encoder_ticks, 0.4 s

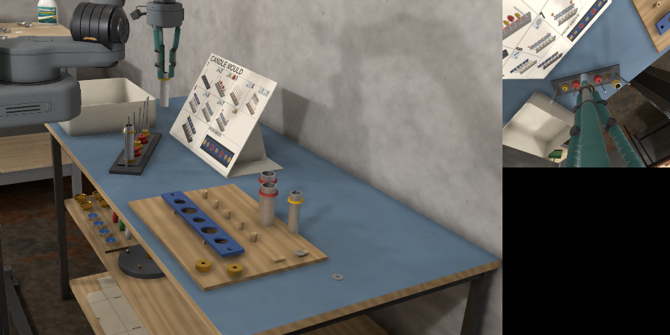R joints 10 -58 39 83 -19 69 32, 498 287 256, 0 -1 -100, -4 -100 1, 24. Torso joints 868. Base. Camera -215 -1425 693, 48 80 -37, 87 -50 5
2164,1385,2497,2987,1831,2830,2408,24,868,0,0,2048

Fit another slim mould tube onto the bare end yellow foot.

1992,1501,2585,2760,1776,2996,2403,15,868,0,0,2048
